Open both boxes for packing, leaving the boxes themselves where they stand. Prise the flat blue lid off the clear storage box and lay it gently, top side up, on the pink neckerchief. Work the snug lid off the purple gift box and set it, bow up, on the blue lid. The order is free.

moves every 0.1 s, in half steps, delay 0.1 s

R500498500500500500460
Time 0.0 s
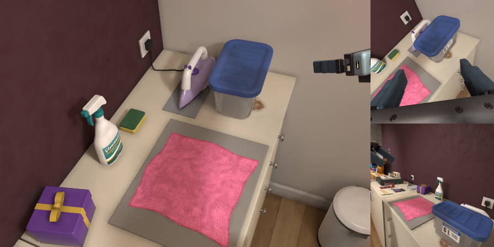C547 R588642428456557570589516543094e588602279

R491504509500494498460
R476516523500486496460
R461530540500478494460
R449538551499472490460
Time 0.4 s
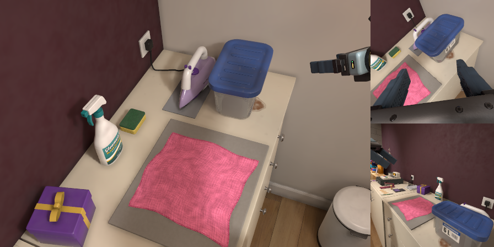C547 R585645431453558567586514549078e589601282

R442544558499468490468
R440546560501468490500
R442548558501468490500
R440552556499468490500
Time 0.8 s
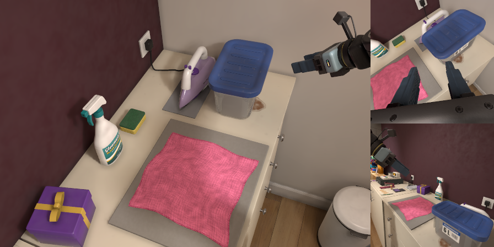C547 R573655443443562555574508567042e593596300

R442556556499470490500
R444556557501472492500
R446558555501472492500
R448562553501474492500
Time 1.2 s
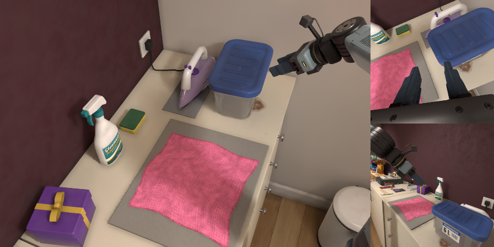C547 R560667455438566541558504582042e593594322

R448564553501474492500
R448566553501476492500
R453558549500478494500
R461546540500482494500
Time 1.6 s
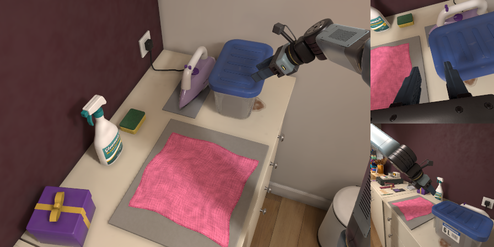C547 R549681466435570529541501591042e590596344

R478530525500488496500
R489512509
hold
hold
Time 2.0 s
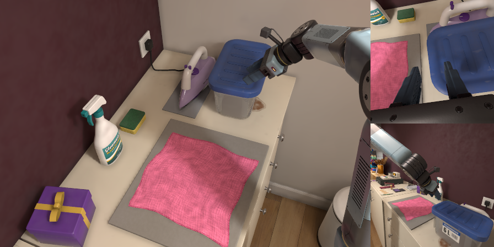C547 R545687471435572524535500594042e588599355

R502496500
hold
hold
R502496500
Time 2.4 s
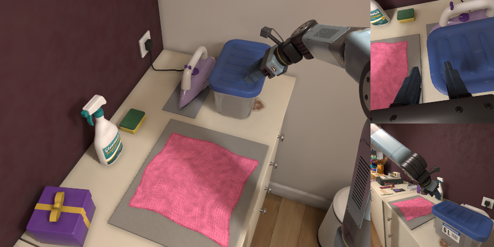C547 R545687471435572524535500594042e588599355

R502494500
hold
hold
R498500500
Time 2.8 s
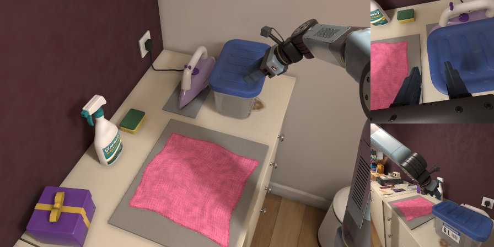C547 R545686471435572524535500594042e588599355

R486512505
R469526512
R451540517498500500500
R445546518e489514543
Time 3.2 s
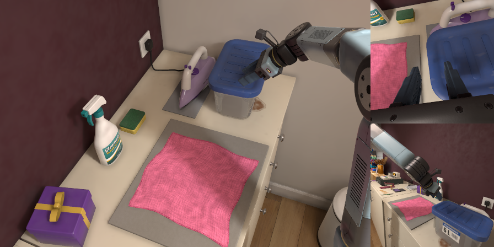C547 R540690472435572524535500594042e587599357

R453546517
R469538512
R484526505
R496516502
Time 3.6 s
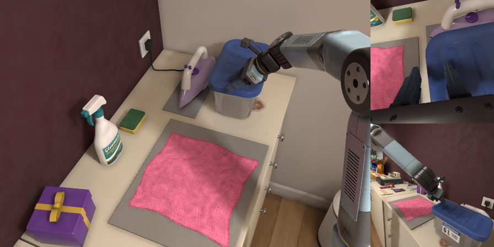C547 R531700476435572524535501594042e584602365

hold
R500502500
hold
R500502500500500500460
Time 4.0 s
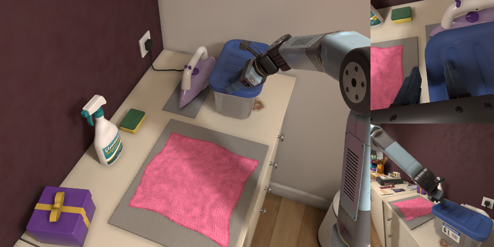C547 R531701476435572524535500594041e584602366

hold
hold
hold
hold
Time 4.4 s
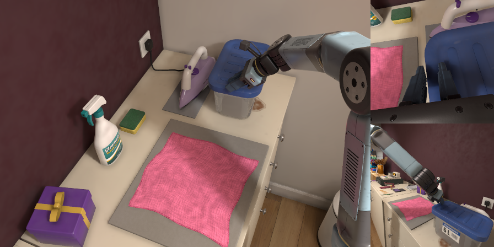C547 R531701476435572524535500594021e584602366

hold
hold
hold
R502498500496500502500
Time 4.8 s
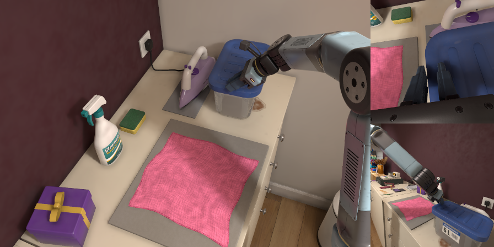C547 R531701476435572524535500594021e584602366

R502492500
R502484500494500502500
R502476500492500501500
R502474502492500503500
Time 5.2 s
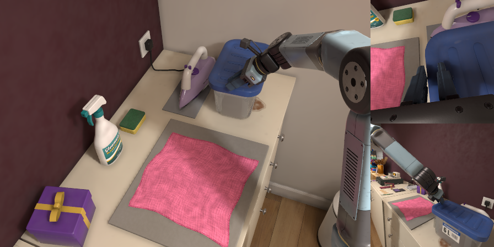C547 R531699476434572522535503594021e584603367

R502472502492500503500
R502466502492500503500
R502462502492500503500
R502458502
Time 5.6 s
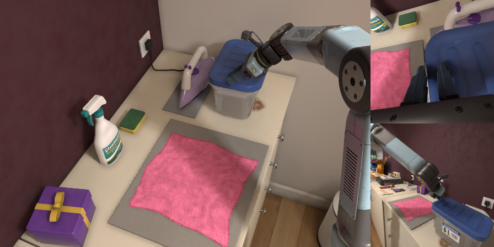C547 R531693476432572517535511593021e584603367

R502456502498500502500
R502458500
R500468500502500500500
R500480498
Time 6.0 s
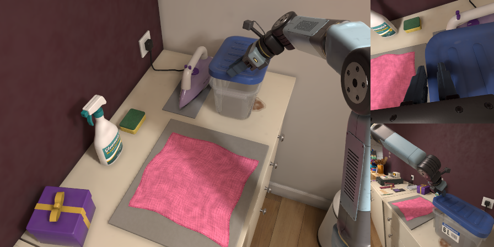C547 R532685477432571515534513593021e584602365

hold
hold
hold
hold
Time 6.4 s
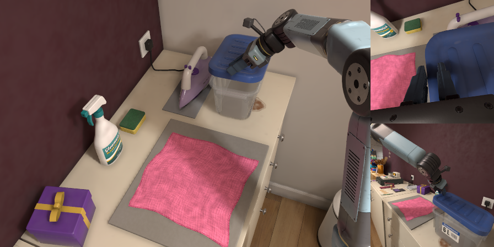C547 R531684476432571516535513593021e584602364

R491492485504498498500
R480486465506498496500
R464484436508498497500
R453490415506498498500
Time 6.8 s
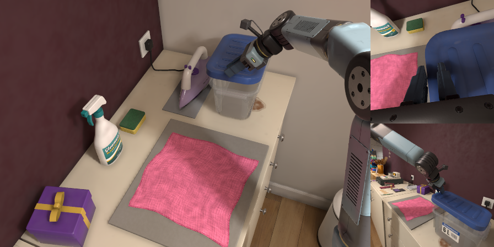C547 R528683472432572517534510593021e584601361

R446494404504498498500
R446500402504498498500
R446506402506496498500
R446510404506496498500
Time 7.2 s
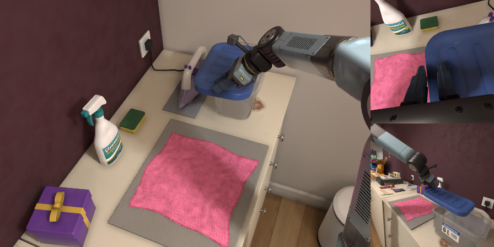C547 R517683452433572518533507594021e585596345

R446514406506498496500
R446516404506498496500
R446518402506496498500
R448520404
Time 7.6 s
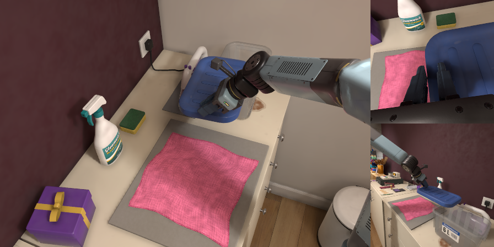C547 R505686432434572520531502595021e587595331

R448524408504498498500
R450528411506498498500
R451536415506498498500
R455544419504498498500
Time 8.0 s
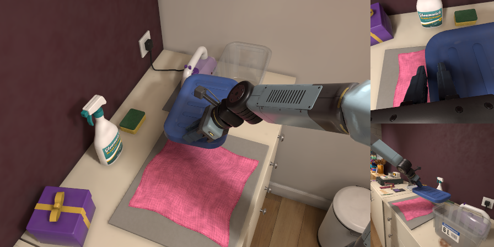C547 R494692412434572522530499595021e590594322

R457554423
R460560429
R468562442
R473560450
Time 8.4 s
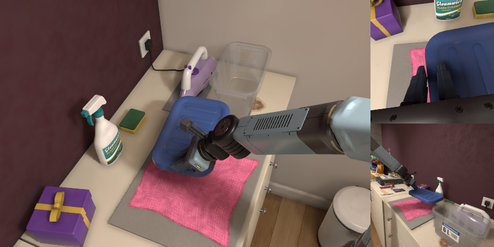C547 R485705397435572522529498596021e589594323

R477556456502498500500
R478552463
R482546469
R486542471
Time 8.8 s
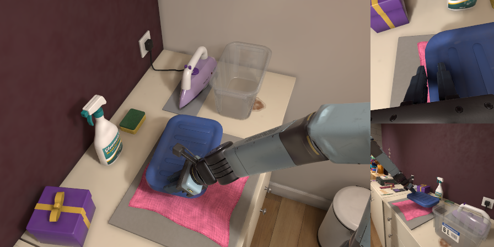C547 R480717388434572522529497596021e583595329

R486546471
R486550475
R489552481
R497540490e455510519
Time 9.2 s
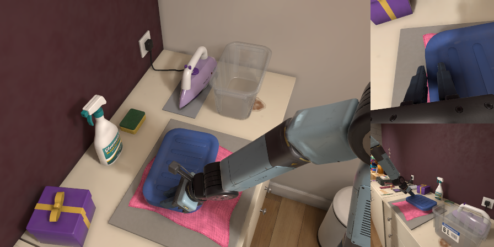C547 R477728382434572521529497596021e575596336

R500526498
R500514500
R502506502
R502500500
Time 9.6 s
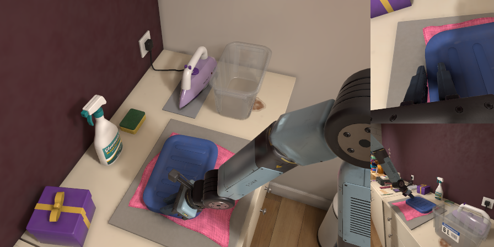C547 R477734381434572522529497596021e568598339

hold
hold
R502498500500502500510
R502498500500502500508
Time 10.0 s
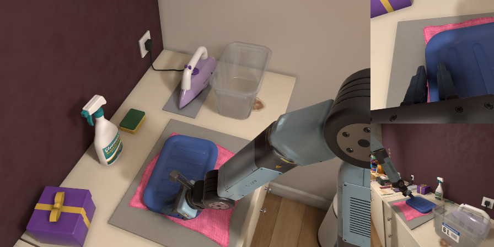C547 R477734381434572522529497596021e567598339

hold
hold
hold
hold
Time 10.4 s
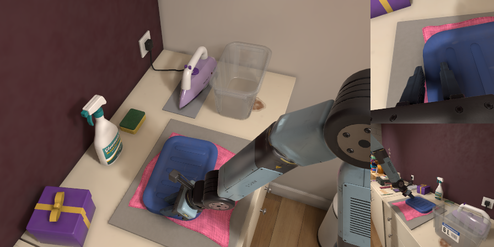C547 R477734381434572522529498596029e568598339

R500482500500500498513
R496462500500498500540
R478444499500496502540
R454438495500492502540
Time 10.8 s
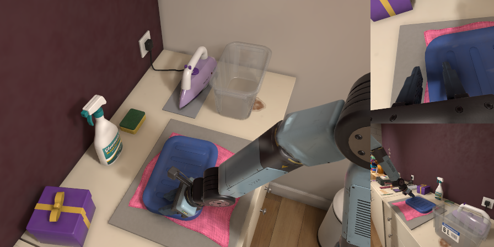C547 R476729381434572521529498596041e571597337

R430434491500486504540
R414434492500484506539
R406438492500484506500
R404440490500482506500
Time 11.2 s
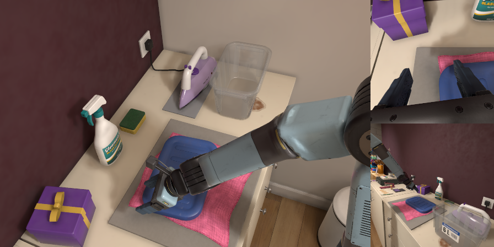C547 R461716380430570515519498598077e573596336

R404448490500484506500
R402456490500486506500
R397466487500486506500
R394474489500486506500
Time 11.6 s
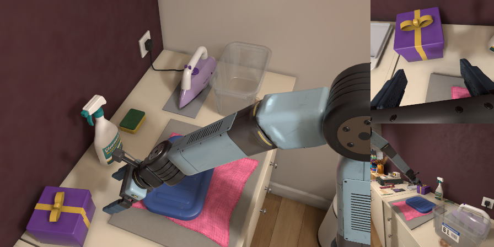C547 R440707377426567507508499600094e567598343

R392486491500488504500
R394494489500490504500
R408498490500492504500
R428496495
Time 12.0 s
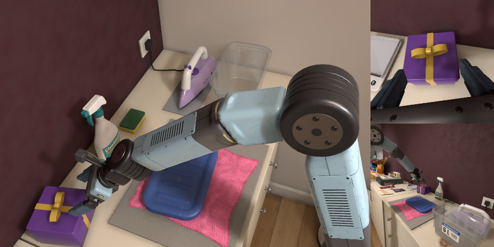C547 R417705375424566500500499600094e553604350

R460494497500498502500
R486496497
hold
hold
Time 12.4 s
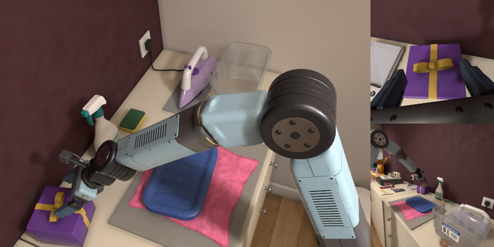C547 R410705375424565499498500600094e545607351

R492506499
R480516499498502502500
R474524498
R474524498
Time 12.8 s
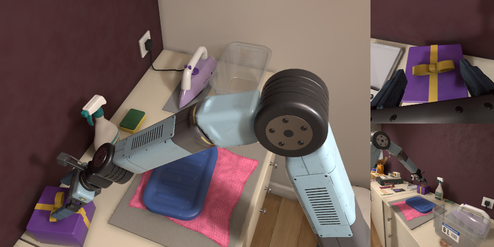C547 R407708375423564499499500600094e543608353

R474524498
R478522501
R482516499
R488512499
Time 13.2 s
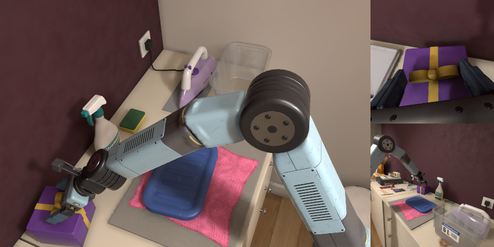C547 R402714374423564499499500600094e538612359

R494504500
hold
hold
R502496500500500500494
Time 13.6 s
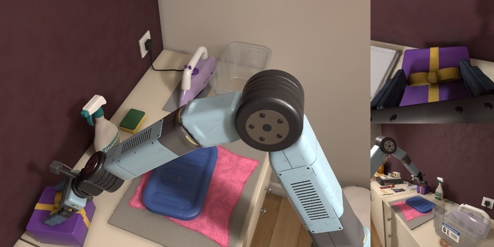C547 R400715374423564499499500600094e536614361

hold
hold
R500498500
hold
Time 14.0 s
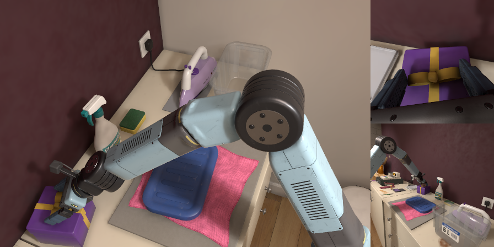C547 R401715374423564499499501600091e536614361

hold
hold
R502494500500500500496
R502490500500500500505
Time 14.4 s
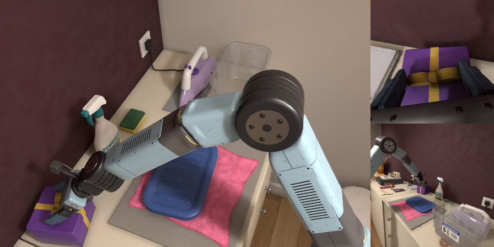C547 R400715374423564499499501600091e536614361

R500486498
R500484498
R502484498
R502484500
